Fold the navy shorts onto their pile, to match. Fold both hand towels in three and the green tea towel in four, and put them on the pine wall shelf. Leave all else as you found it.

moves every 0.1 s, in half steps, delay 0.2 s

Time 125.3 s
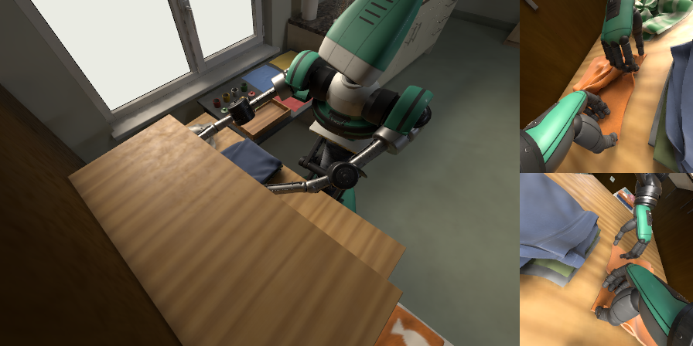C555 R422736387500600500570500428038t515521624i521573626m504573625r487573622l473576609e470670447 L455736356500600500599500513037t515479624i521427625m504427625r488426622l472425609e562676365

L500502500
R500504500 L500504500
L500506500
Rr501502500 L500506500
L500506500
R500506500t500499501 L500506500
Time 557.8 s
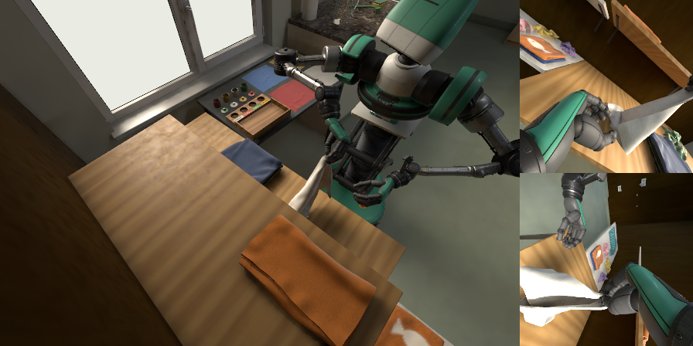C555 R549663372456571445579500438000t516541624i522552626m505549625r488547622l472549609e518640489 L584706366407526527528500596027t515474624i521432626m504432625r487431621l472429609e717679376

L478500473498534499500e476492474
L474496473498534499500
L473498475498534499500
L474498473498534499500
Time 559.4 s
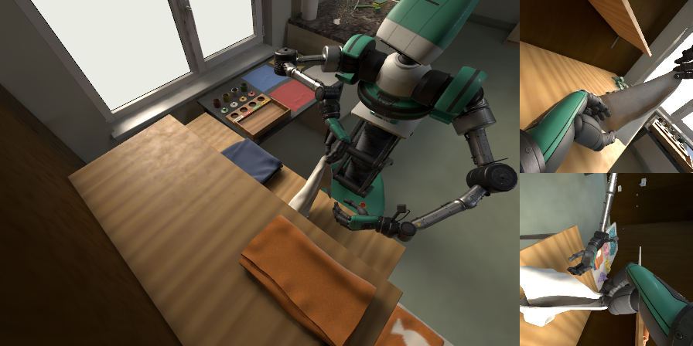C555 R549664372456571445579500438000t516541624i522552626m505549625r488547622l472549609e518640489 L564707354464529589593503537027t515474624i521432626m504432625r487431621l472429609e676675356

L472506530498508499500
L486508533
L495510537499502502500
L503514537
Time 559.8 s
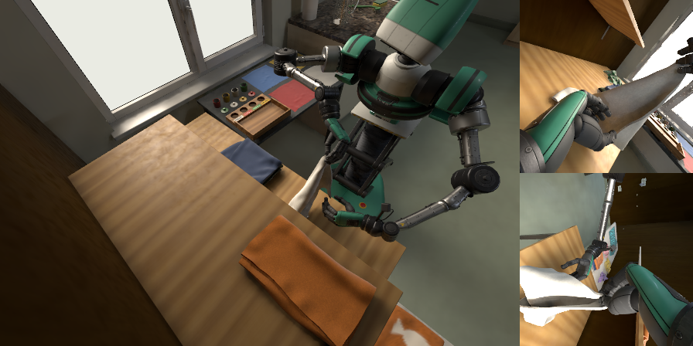C555 R549664372457571445579500438000t516541624i522552626m505549625r488547622l472549609e518640489 L558709359471530591595503530027t515474624i521432626m504432625r487431621l472429609e669676357

L508514535
L508512529
L508508520
L504504512
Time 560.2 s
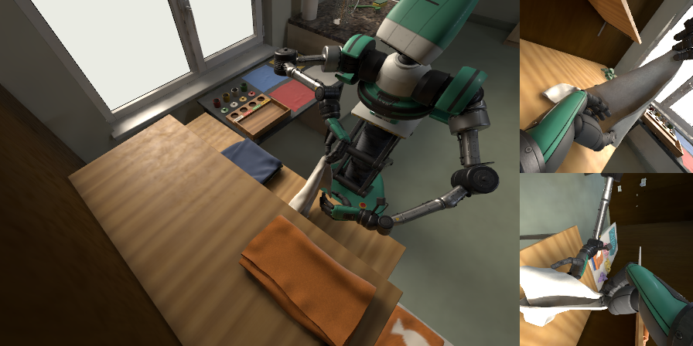C555 R549664372457571445579500438000t516541624i522552626m505549625r488547622l472549609e518640489 L559711367471530591596504529027t515474624i521432626m504432625r487431621l472429609e672678357

L502500505
hold
hold
hold
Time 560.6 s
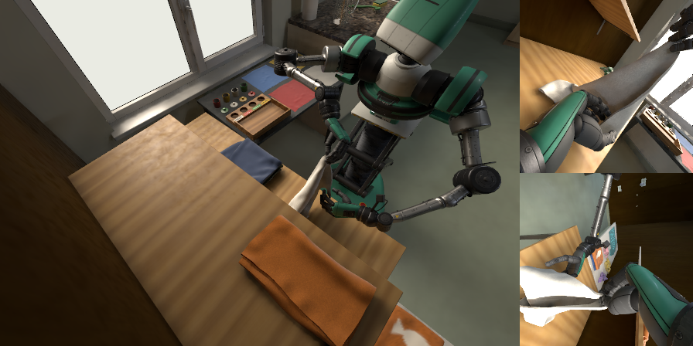C555 R549664372457571445579500438000t516541624i522552626m505549625r488547622l472549609e518640489 L559712369471530591595504529027t515474624i521432626m504432625r487431621l472429609e673678358

Lt500495500i500506499m500504500r500505500l500505500
hold
Li500506500m500504500r500505500l500505500
Lt500496500i500504500m500504500r500505500l500505500
Lt500497500i500504500m500504500r500505500l500505500
Lt500496500i500505500m500504500r500505500l500505500
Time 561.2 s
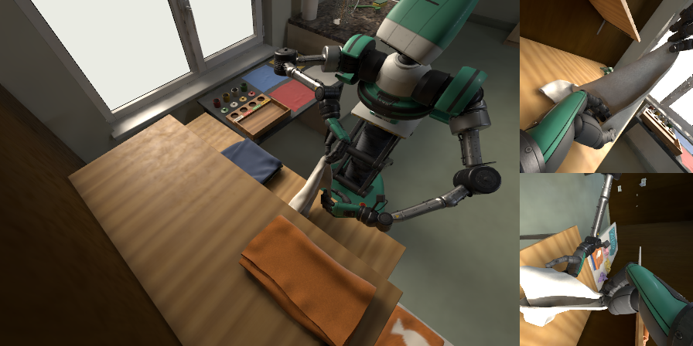C555 R549664372457571445579500438000t516541624i522552626m505549625r488547622l472549609e518640489 L559712369471530591595504529018t515470624i521438625m504436625r487436622l472434609e673678358

Lt500496500i500504500m500504500r500505500l500505500
Lt500496500i500505500m500504500r500505500l500505500
Lt500496500i500505500m500504500r500505500l500505500
Lt500496500i500505500m500505500r500505500l501505500
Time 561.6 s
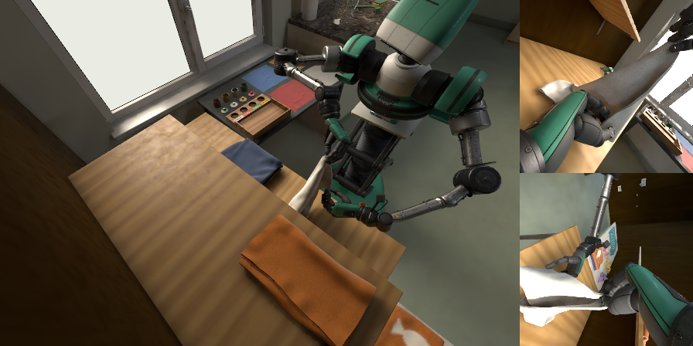C555 R549664372457571445579500438000t516541624i522552626m505549625r488547622l472549609e518640489 L559712369471530591595504529007t515465624i521444625m504441625r487443622l472441609e673678358

Lt499495500i500506500m500505500r500505500l501506500
Lt499494500i500506499m500505500r500506500l500506500
Lt500493499i500507498m500505500r500505500l500505500
Lt500493499m500505500
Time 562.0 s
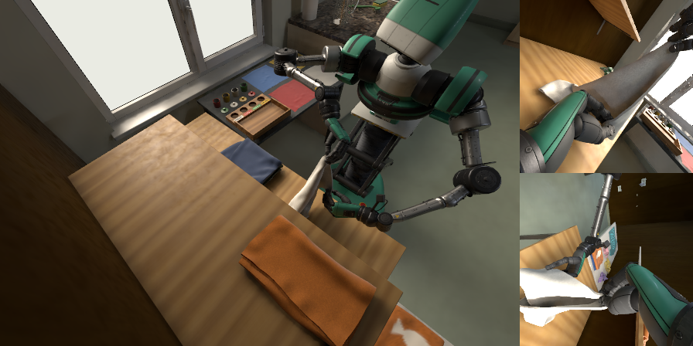C555 R549664372457571445579500438000t516541624i522552626m505549625r488547622l472549609e518640489 L559712369471530591595504529002t515464625i521447626m504446625r487449622l473447609e673678358

Lt500496499i499504499m500506500
Lt501485495i498508497m500503498
Lt503468486i497518492m501507495
Lt506453474i497526487m501511492
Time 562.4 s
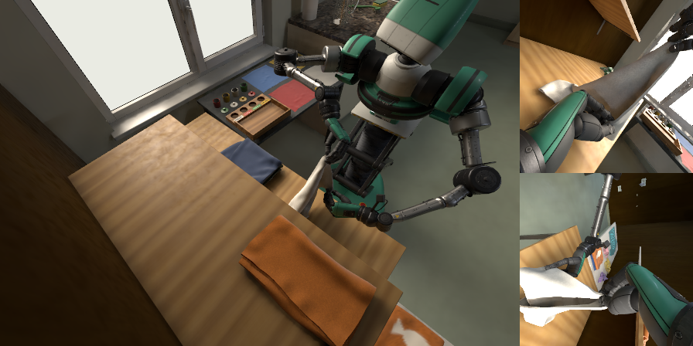C555 R549664372457571445579500438000t516541624i522552626m505549625r488547622l472549609e518640489 L559712369471530591595504529000t515464626i522447626m504450627r487453622l472451609e673678358

Lt507451470i496528485m501513492
L500498500i494527486
hold
Lt508454471
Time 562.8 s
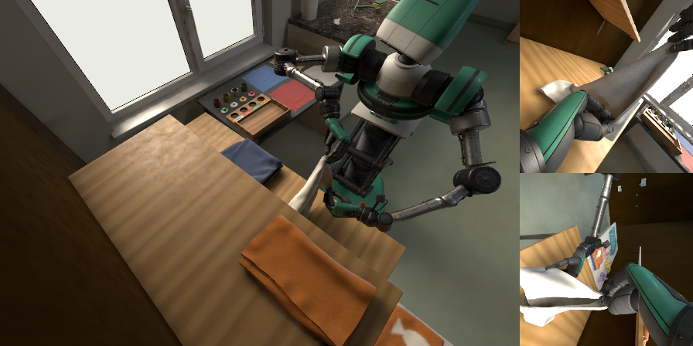C555 R549664372457571445579500438000t516541624i522552626m505549625r488547622l472549609e518640489 L559712369471530591595504529000t514460625i523448626m505449625r487453622l472451609e673678358

hold
L500498500
hold
L499498502
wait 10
R500498500499498502500 L501496498500496500500
R498496499497498503500 L503494499502490501500
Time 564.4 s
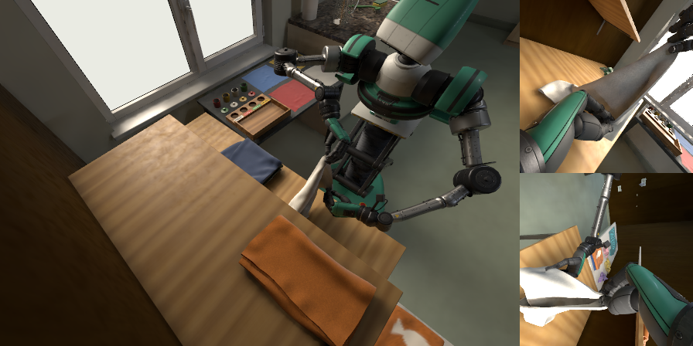C555 R549664372457571445579500438000t516541624i522552626m505549625r488547622l472549609e518640489 L559712369471530591595504529000t514460625i522448626m505449625r487453622l472451609e673678357

R496492499 L505490498504484501500
R494490500494500504500 L506488496506478502500
R492488499493498506500 L505484493506474502500
R492488499492498505500 L505482493506470502500
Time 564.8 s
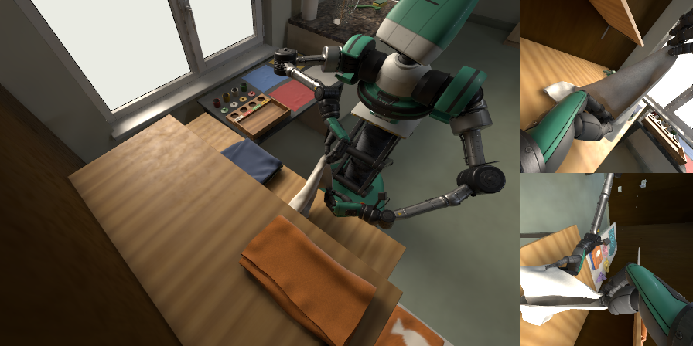C555 R548662372455568442579500439000t516541624i522552626m505549625r488547622l472549609e518640490 L559710368459527587591504541000t514460625i522448626m505449625r487453622l472451609e678678358

R491486496492498505500 L505480493507468503500
R491486496492496505500 L505478493507468505500m500513493e541496505
R490484498492496505500 L502478494507468505500e535496504
R490484498492498505500 L500480494507468503500e531500507
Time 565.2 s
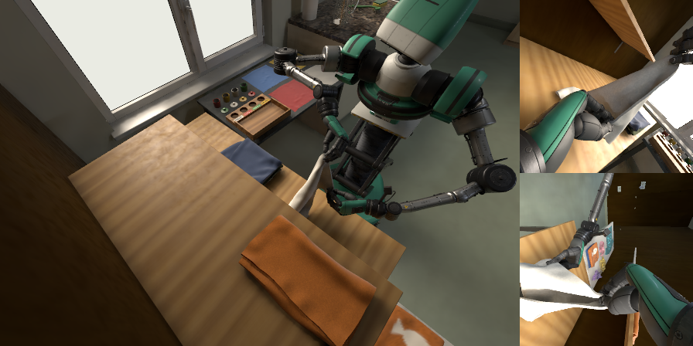C555 R546659371454563437581500441000t516541624i522552626m505549625r488547622l472549609e517640491 L559705366440523577580504560000t514459625i522448626m506449625r487453622l472451609e686678359

R489484500491498507500 L500478496509468504500e527510514
R489484500491498507500 L502478494507468503500e525522520
R489484500491498507500 L501480496507468503500
R488484498492498505500 L500478496505468504500e517542530
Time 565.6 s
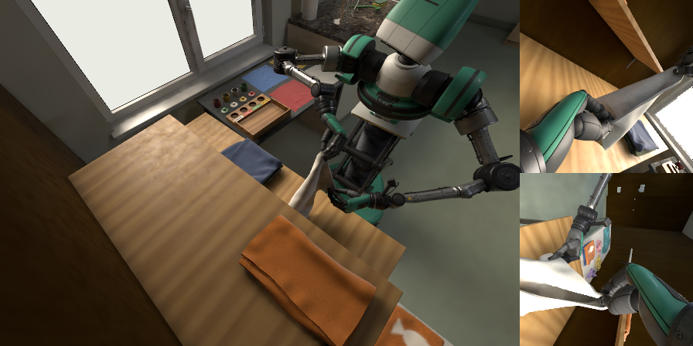C555 R544656371452557433581500442000t516541624i522552626m505549625r488547622l472549609e517641493 L559701365426518565566501575000t514459625i523448626m506449625r487453622l472451609e692679361

R488484498490502503500 L496476494500470504500e511546534
R487484500490506498500 L496478494492472504500e504546536
R489482500489510496500 L496474494485474505500e499540532
R489482500488512493500 L496474494479474505500e493538529
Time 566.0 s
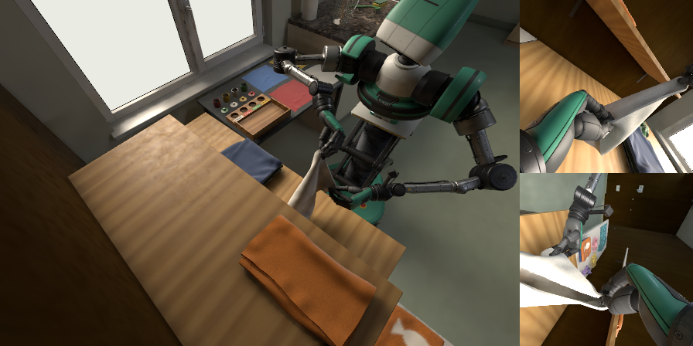C555 R541652370450552430580497440000t516541624i522552626m505549625r488547622l472549609e517641495 L558696362413517546547505588000t514459625i523448626m506449625r487453622l472451609e695687367

R489482500486512493500 L495474492477474504500
R487480501486512493500 L493474491477476504500
R485480501486514493500 L490474492479476505500
R487480501486514493500 L490472492479476505500
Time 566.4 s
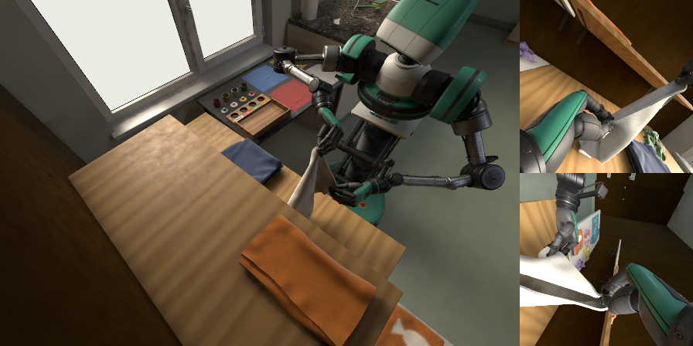C555 R539649370447548430575488435000t516541624i522552626m505549625r488547622l472549609e517643497 L556692360406520529533518593000t514459625i523448626m506449625r487453622l472451609e693694373

R489480502488514493500 L490472492477476504500
R486478503488512493500 L490472492477476504500
R486480503486512493500 L492472493479476505500
R484480503486514493500 L492472493479474505500e467524520
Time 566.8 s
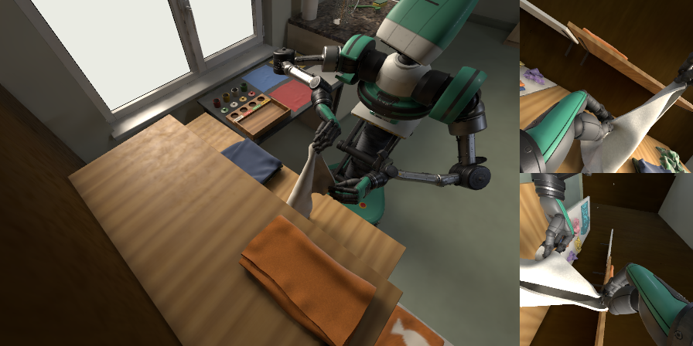C555 R536645371443545431568478430000t516541624i522552626m505549625r488547622l472549609e517645498 L554686358403520510517534593000t514459625i522448626m506449625r487453622l472451609e688701378

R485480501484516492500 L490472492477474504500e466522517
R485478501484516492500 L490470492477476504500e463520520
R484478503485516490500 L488472491478476502500e462520522
R484476503485516490500 L488472493478476502500e461516519
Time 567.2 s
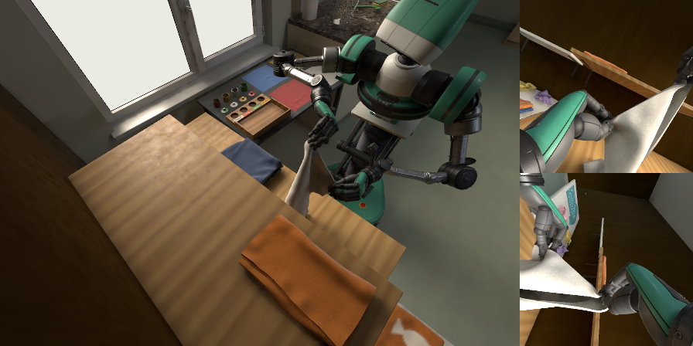C555 R532641371439541432559467427000t516542624i522552626m505549625r488547622l472549609e517648498 L552680355402518490500548588000t514459625i522447626m506449625r487453622l472451609e681705382

R484478503482516491500 L489472494477476504500e460514517
R484478503482516491500 L490470492477476504500
R483478504484516492500 L492468493477476504500
R485476507485516490500 L493466495478478502500
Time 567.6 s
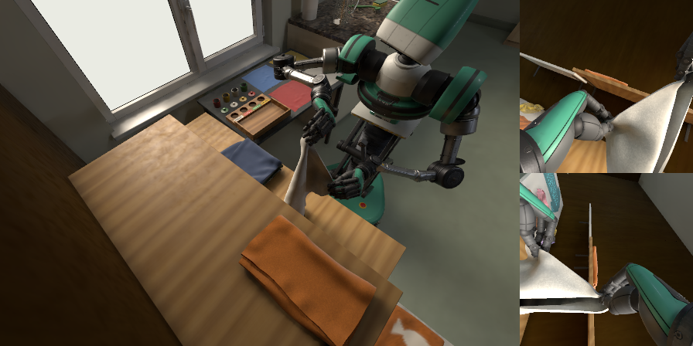C555 R529636372435538435548454425000t516542624i522552626m505549625r488547622l472549609e517652497 L550674353405512472485562577000t514459625i522447626m506449625r487453622l472451609e673708385

R488478508485516488500 L497464497482482497500
R490478509487516484500 L499460497484488492500
R489476511489514479500 L504450495487496482500
R488474510490512475500 L509444493488504474500e510474457
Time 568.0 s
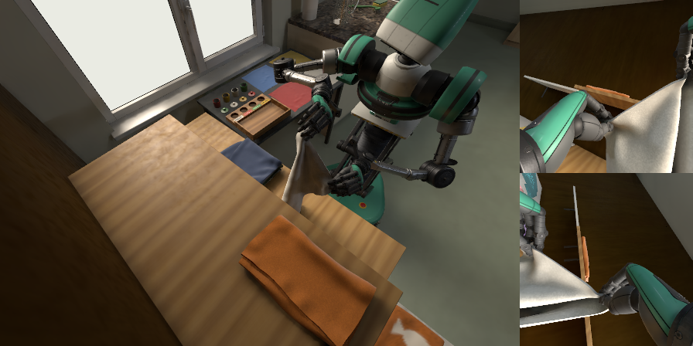C555 R526632373431538438536443426000t515542624i522552626m505549625r488547622l472549609e518654496 L550667351410509458477572566000t514459625i522447626m506449625r487453622l472451609e667708386

R487474512491512473500 L511436493490508471500e513462443
R487474512491512473500 L514434492492510469500e513452437
R489474513492512471500 L513432494492510469500e509442435
R489474513492512471500 L513432494490508469500e507434434
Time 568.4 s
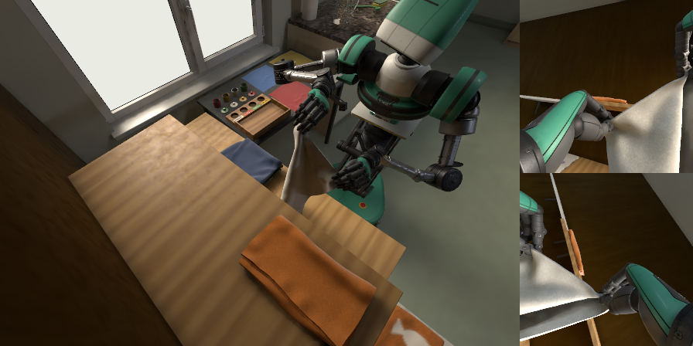C555 R523627376434546441518433428000t515542624i522552626m505549625r488547622l472549609e518654494 L551656350411524461494579561000t514459625i522447626m506449625r487453622l472451609e669701376

R491476514492510471500 L510434495490508469500
R491478514493510474500 L510434495493508467500
R491482512495510473500e499488491 L507438498495508468500
R494482511496510471500 L506440500497508469500
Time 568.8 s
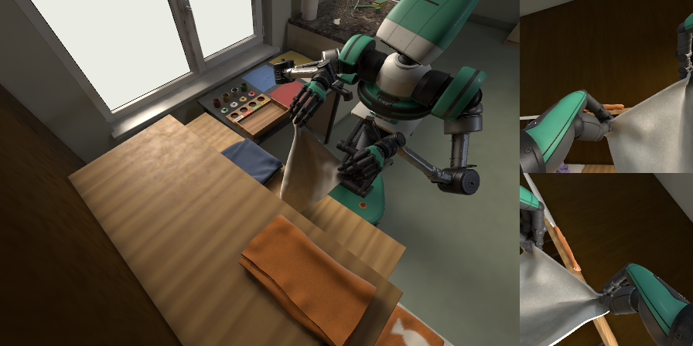C555 R521623378440556442499427431000t515542624i522552626m505549625r488547622l472549609e518653492 L554643349416541464515581556000t514459625i522447626m506449625r487453622l472451609e669688363

R495482513499508470500 L505446504499506468500
R499484515503506469500 L508446507502506467500
R499486515504506467500 L509448510504506467500
R500484517504506467500 L510448512504506467500e470426478
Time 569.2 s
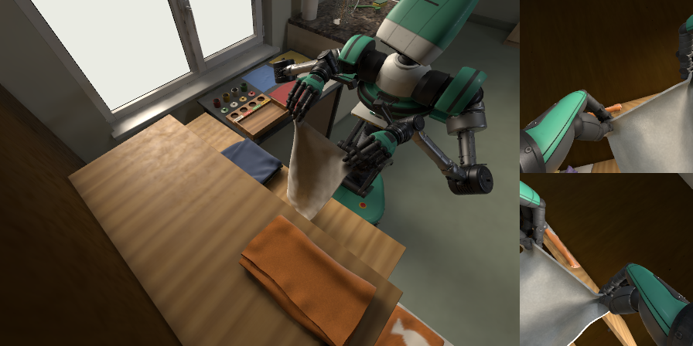C555 R521620381450567445480429432000t515542624i522552626m505549625r488547622l472549609e518651490 L555633349426558466535576554000t514459625i522447626m506449625r487453622l472451609e665674356

R504486518504504467500 L510450512504504467500
R504488518505504470500 L510452512504504467500
R504490517504504472500 L510456514504504472500
R505492515503504474500 L510462512503504475500
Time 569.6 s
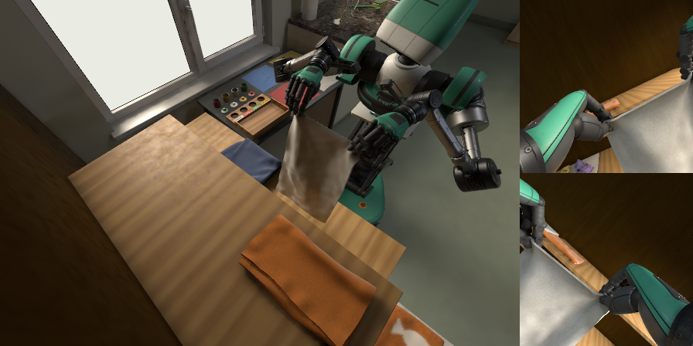C555 R522618384465578448462438432000t515542624i522552626m505549625r488547622l472549609e518648488 L558623351440575470553564555000t514459625i522447626m506449625r487453622l472451609e658660352

R506494513503504480500 L509472510501504479500
R503496510501502485500 L506480507501502485500
L503490503
R499500502 L502496501501500498500
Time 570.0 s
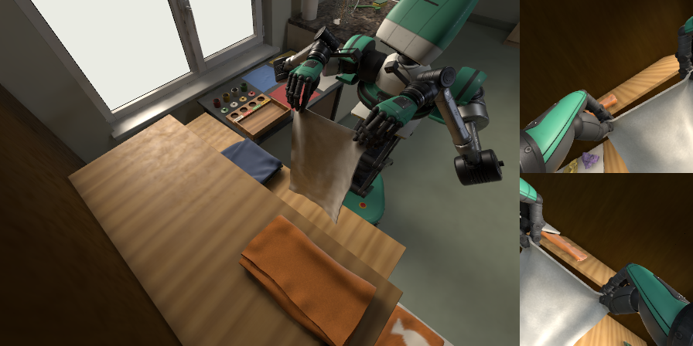C555 R524617387476583450452445432000t515542624i522552626m505549625r488547622l472549609e518647486 L559618354451583473563555555000t514459625i522447626m506449625r487453622l472451609e653651352

hold
hold
hold
hold
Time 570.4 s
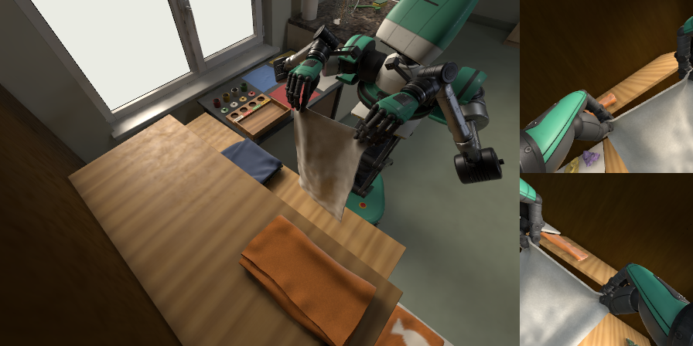C555 R524617387478584450451446432000t515542624i522552626m505549625r488547622l472549609e518647486 L560617354452584473564554555000t514459625i522447626m506449625r487453622l472451609e652650352

hold
hold
hold
hold
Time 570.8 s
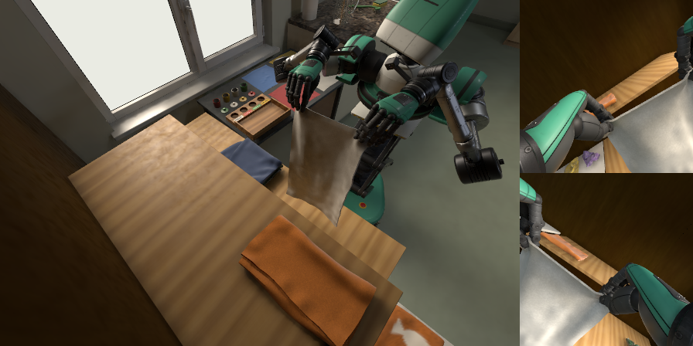C555 R524617387478584450451446432000t515542624i522552626m505549625r488547622l472549609e518647486 L560617354452584473564554555000t514459625i522447626m506449625r487453622l472451609e652650352

hold
hold
hold
hold
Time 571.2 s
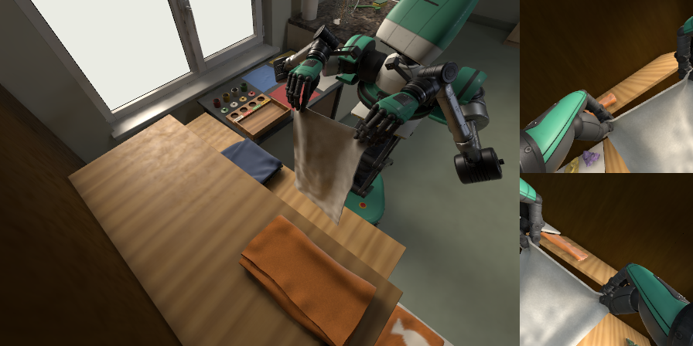C555 R524617387478584450451446432000t515542624i522552626m505549625r488547622l472549609e518647486 L560617354452584473564554555000t514459625i522447626m506449625r487453622l472451609e652650352

hold
hold
hold
hold
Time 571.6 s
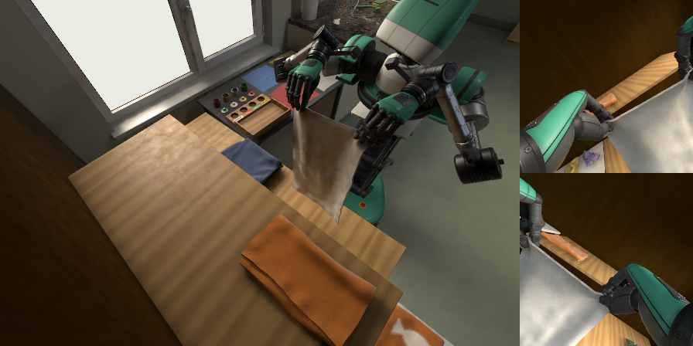C555 R524617387478584450451446432000t515542624i522552626m505549625r488547622l472549609e518647486 L560617354452584473564554555000t514459625i522447626m506449625r487453622l472451609e652650352

hold
hold
hold
hold
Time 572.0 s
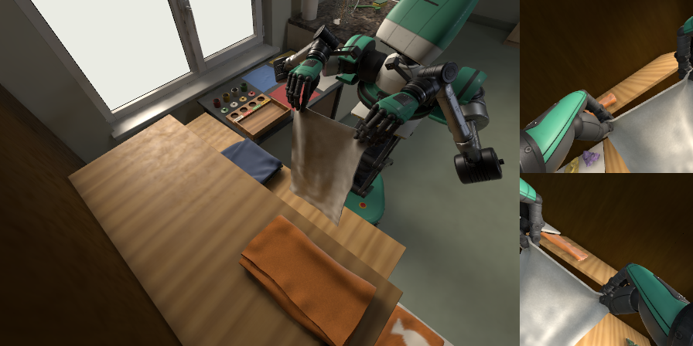C555 R524617387478584450451446432000t515542624i522552626m505549625r488547622l472549609e518647486 L560617354452584473564554555000t514459625i522447626m506449625r487453622l472451609e652650352

hold
hold
hold
hold
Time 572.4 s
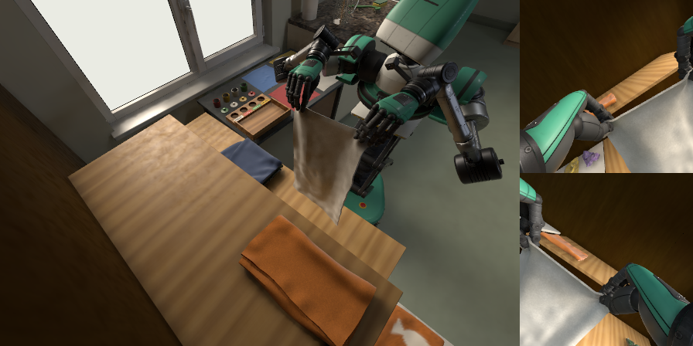C555 R524617387478584450451446432000t515542624i522552626m505549625r488547622l472549609e518647486 L560617354452584473564554555000t514459625i522447626m506449625r487453622l472451609e652650352

hold
hold
hold
hold
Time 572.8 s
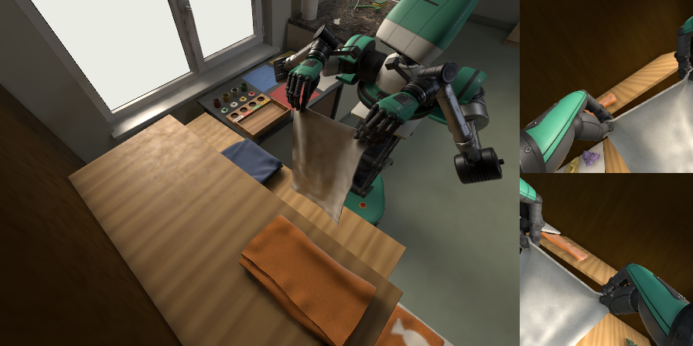C555 R524617387478584450451446432000t515542624i522552626m505549625r488547622l472549609e518647486 L560617354452584473564554555000t514459625i522447626m506449625r487453622l472451609e652650352

hold
hold
R502500505503500499500 L505502504501500498500
R507504511505502498500 L509504510503500497500
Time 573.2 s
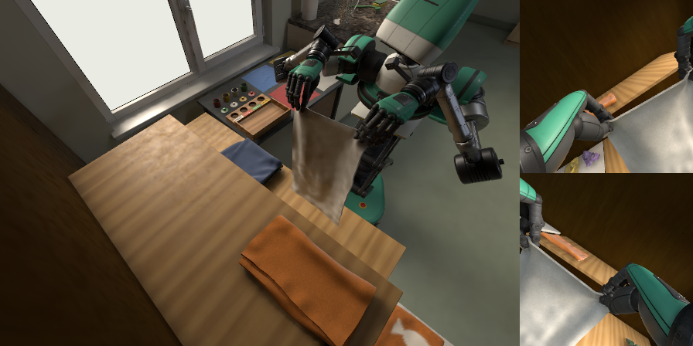C555 R524617387478584450451446432000t515542624i522552626m505549625r488547622l472549609e518647486 L560617354452584473564554555000t514459625i522447626m506449625r487453622l472451609e652650352

R512506519506502496500 L513506518506500496500
R516510525509500493500 L517508523508500495500
R520512531510500491500e498490516 L521512529510500491500
R525514535512500490500e499488515 L524514533512500490500
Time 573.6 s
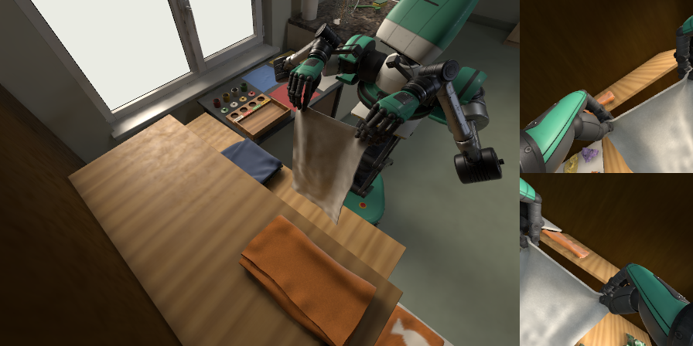C555 R526619390480586453449450430000t515542624i522552626m505549625r488547622l472549609e518647487 L562619357455586477566550556000t514459625i522447626m506449625r487453622l472451609e652650352

R526514538512500490500e499496508 L525514535513500488500
R527516536515500489500e499498504 L528516534513500488500
R526518533515500489500 L528516534511502487500e508486496
R527516531513500488500 L529516532512500490500e522476493
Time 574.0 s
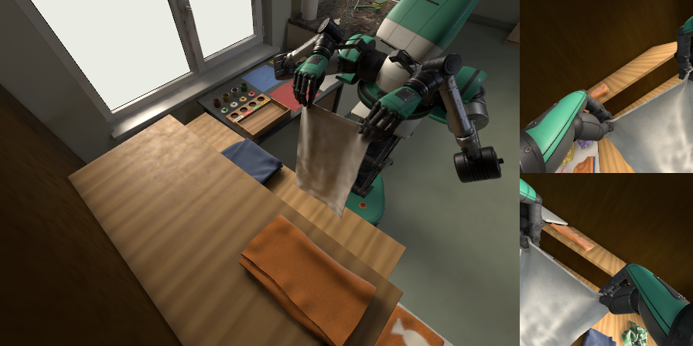C555 R532622397487591461446460426000t515542624i522552626m505549625r488547622l472549609e518646489 L567622364462591484569540560000t514459625i522447626m506449625r487453622l472451609e651649353

R532516535512500490500 L532516533511500489500e526472493
R535516539512500492500 L535516537510500491500e528474493
R536516541509500493500e499490521 L537514539510500491500e530474494
R535518539509500493500e499482532 L537516537510500491500e527476495
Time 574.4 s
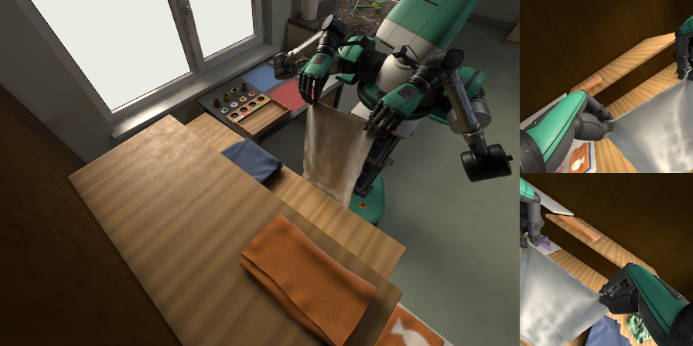C555 R538626405494595468443470423000t515542624i522552626m505549625r488547622l472549609e517645490 L574626372468594491572531563000t514459625i522447626m506449625r487453622l472451609e656644351

R530518535510500491500e499476536 L532518533510502491500e529476496
R524522526510500491500e499480532 L524522526510502491500e529480498
R513526516507500494500e500494523 L514526514507500494500e530484499
R506534507506500496500e499508519 L505534504504500495500e533492497
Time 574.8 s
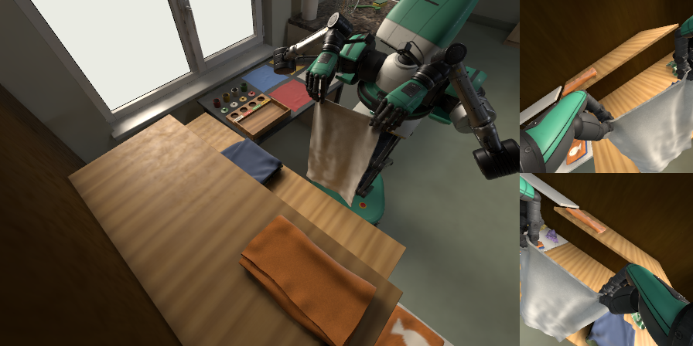C555 R544630412499596474441478422000t515542624i522552626m505549625r488547622l472549609e517642497 L580630379474596497573522564000t514459625i522447626m506449625r487453622l472451609e662640350

R502546501 L500546500e531506497
R500554500 L500554500
R500558500 L501558498502500501500
R500554500 L499556497
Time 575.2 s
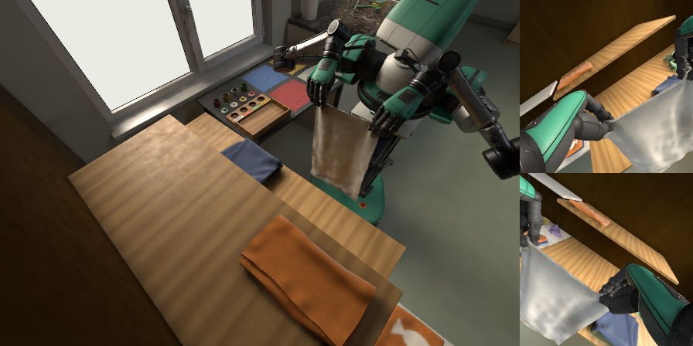C555 R545638413501597476441481422000t515542624i522552626m505549625r488547622l472549609e517645501 L581638380476597499574519565000t514459625i522447626m506449625r487453622l472451609e667641350

R500544500 L501546498
R498534499499500502500 L499534497499500502500
R492524493497500503500 L493522491497500503500
R483516483494500504500 L485516484494500504500
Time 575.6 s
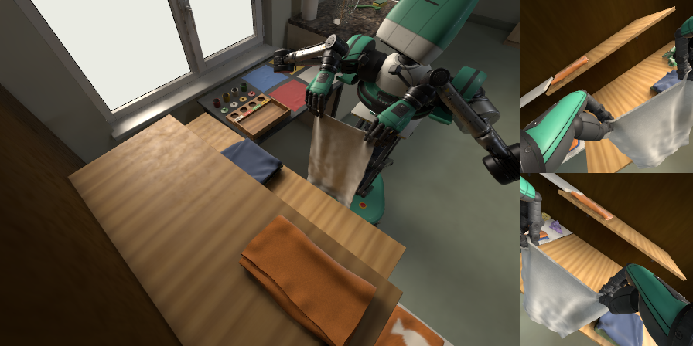C555 R545648412500597476441481422000t515542624i522552626m505549625r488547622l472549609e517649505 L581648379475597499574520565000t514459625i522447626m506449625r487453622l472451609e671646350

R474510471494500504500 L474510471494500504500
R467508464494500504500 L465508463496500505500
R460506457494500504500 L460506457495500507500
R459506457493500506500 L459508455493500506500
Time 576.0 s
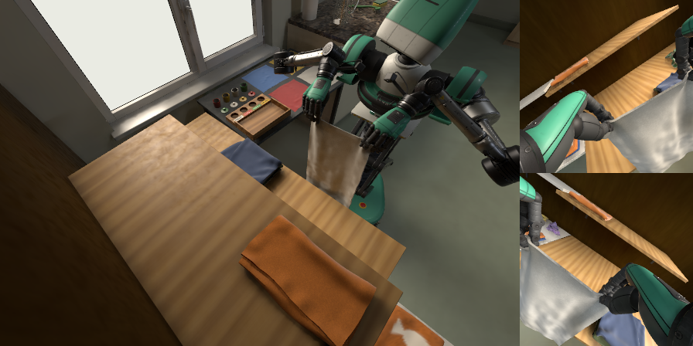C555 R540650407498596472442476422000t515542624i522552626m505549625r488547622l472549609e518651505 L576650374472596495573524564000t514459625i522447626m506449625r487453622l472451609e671648350

R462508458493500506500 L462508458493500506500
R465512463493500506500 L465510463494500504500
R468514467 L470514467496500505500
R469516469496500505500 L471518468496500505500
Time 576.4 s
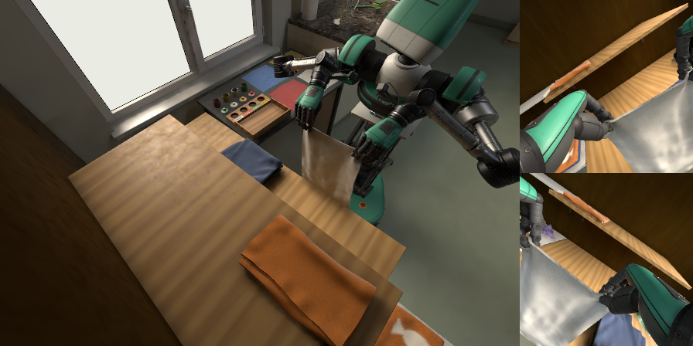C555 R533653399494595469443471423000t515542624i522552626m505549625r488547622l472549609e518654503 L568652366469595492572529563000t514459625i522447626m506449625r487453622l472451609e670651350

R473522469497500503500 L473522469
R474524471497500503500 L473524471497500503500
R474526471495500502500 L474526471497500503500
R474530473495500502500 L474528471496500505500
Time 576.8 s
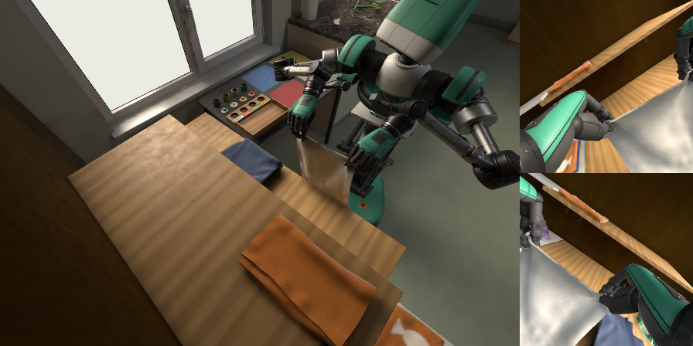C555 R527657393492594467443469424000t515542624i522552626m505549625r488547622l472549609e518656501 L562657360467594490572532562000t514459625i522447626m506449625r487453622l472451609e669654350

R474532473497500503500 L474532473496500505500
R474532473496500505500 L476532474
R476532474 L476534474497500503500
R476534474495500502500 L476534472497500503500
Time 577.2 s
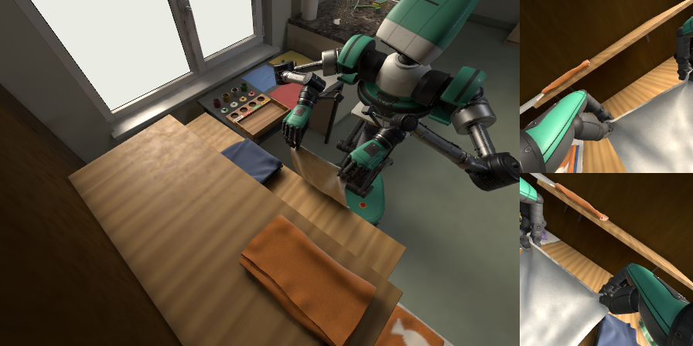C555 R521663387490593465444466425000t515542624i522552626m505549625r488547622l472549609e518660500 L557663354465593488571535561000t514459625i522447626m506449625r487453622l472451609e668657351

R476534474495500502500 L476534472496500505500
R476534474497500503500 L478532475
R478532475497500503500 L478532475497500503500
R476530474497500503500 L476532474497498503500
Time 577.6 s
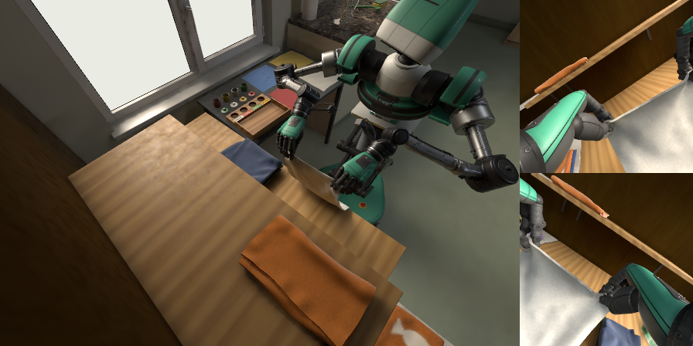C555 R516670381489592463445463425000t515542624i522552626m505549625r488547622l472549609e519663498 L552670348463592486570538560000t514459625i522447626m506449625r487453622l472451609e667661351

R475530476497500503500 L476532474497500503500
R475532476497500503500 L476532474497500503500
R478532475 L478532475
R478532475497502501500 L477532476497500503500
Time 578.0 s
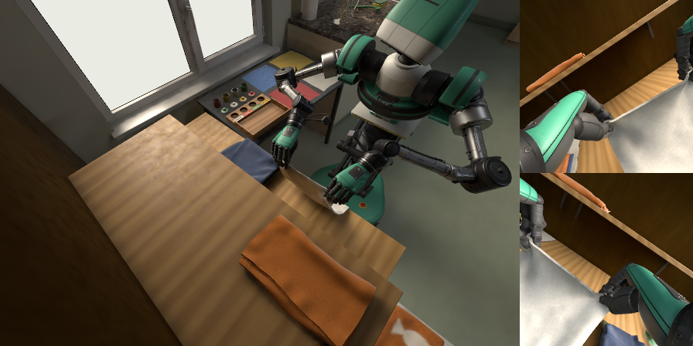C555 R511677376487591461446460426000t515542624i522552626m505549625r488547622l472549609e520666495 L547677343462591484570540560000t514459625i522447626m506449625r487453622l472451609e665664352

R477532476497502503500 L478532475
R477534476497500503500 L477534476e488508504
R477532476497500503500 L477532476497500503500e488506504
R477534476 L478532475
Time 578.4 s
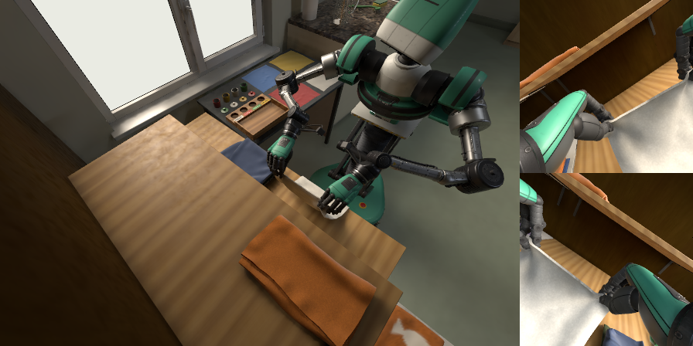C555 R506684371485590460446459427000t515542624i522552626m505549625r488547622l472549609e521669492 L542684338461590483569541559000t514459625i522447626m506449625r487453622l472451609e662666353

R477534476497500501500 L479534475
R478534475497500501500 L479532475499500504500
R475532476497500503500 L478532475497498503500
R478530475497500503500 L477532476
